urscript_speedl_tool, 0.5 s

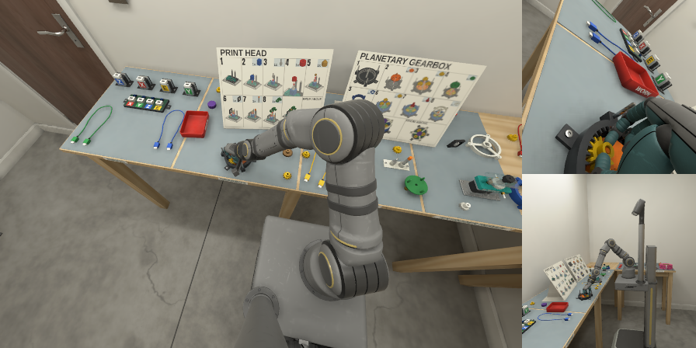R -110 668 414, -5 100 6, -71 -8 70, 4, tips 14 27 90, 16 49 92, 6 38 53. Base. Camera 685, 0 89 46, 100 0 0

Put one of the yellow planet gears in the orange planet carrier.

speedl(in_tool([0.000, 0.000, -0.001, 0.00, 0.00, 0.00]), a=5)
rq_move(223)
set_thumb([-0.002, -0.014, 0.002])
set_index([-0.001, 0.013, 0.005])
set_middle([0.000, 0.000, 0.000])
set_base([0.000, 0.000, 0.000])
